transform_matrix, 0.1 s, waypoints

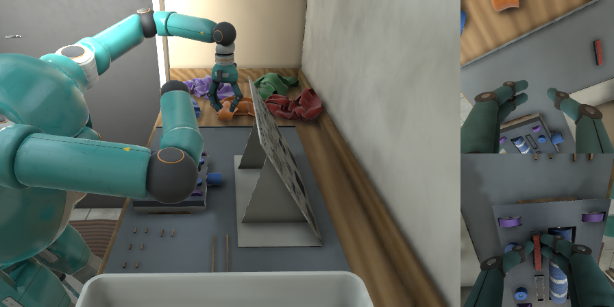R 376 24 64, -1 0 -100, -100 2 1, 10, tips 0 -14 145, 12 13 146, -12 13 148. L 497 360 134, 0 -1 -100, 89 -45 1, 30, tips 0 24 145, 12 -23 146, -12 -22 146. Base. Camera 490 -807 606, 2 87 -49, 100 -2 0
right matrix: -0.019 -1.000 -0.011 0.376 -1.000 0.019 0.002 0.024 -0.002 0.011 -1.000 0.064; gripper: 0.010; thumb: 0.000 -0.014 0.145; index: 0.012 0.013 0.146; middle: -0.012 0.013 0.148
left matrix: 0.451 0.892 0.002 0.497 0.892 -0.451 -0.009 0.360 -0.007 0.006 -1.000 0.134; gripper: 0.030; thumb: 0.000 0.024 0.145; index: 0.012 -0.023 0.146; middle: -0.012 -0.022 0.146
base: 0.000 0.000 0.000

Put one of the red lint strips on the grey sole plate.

right matrix: -0.015 -1.000 0.000 0.376 -1.000 0.015 -0.008 0.025 0.008 0.000 -1.000 0.067; gripper: 0.011; index: 0.012 0.014 0.146; middle: -0.012 0.016 0.147
left matrix: 0.462 0.887 0.005 0.497 0.887 -0.462 -0.009 0.360 -0.006 0.008 -1.000 0.134; thumb: 0.000 0.023 0.145; index: 0.012 -0.022 0.146
